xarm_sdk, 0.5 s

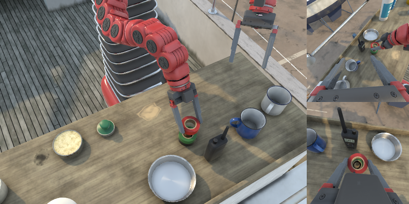R 715 -140 103, 55 3 -83, 5 -100 0, 61. L 698 43 291, 50 -47 -73, -76 -64 -11, 80. Camera 1039 -457 839, -51 28 -81, 48 88 0
right.set_servo_cartesian([715.0, -140.0, 103.0, 179.8, -33.5, 3.1])
right.set_gripper_position(647)
left.set_servo_cartesian([698.1, 42.7, 291.1, -171.5, -42.2, -55.8])
left.set_gripper_position(850)

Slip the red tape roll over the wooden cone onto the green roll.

right.set_servo_cartesian([714.6, -141.2, 63.1, 179.9, -34.1, 3.0])
right.set_gripper_position(543)
left.set_servo_cartesian([698.2, 42.7, 291.1, -171.4, -42.2, -55.9])
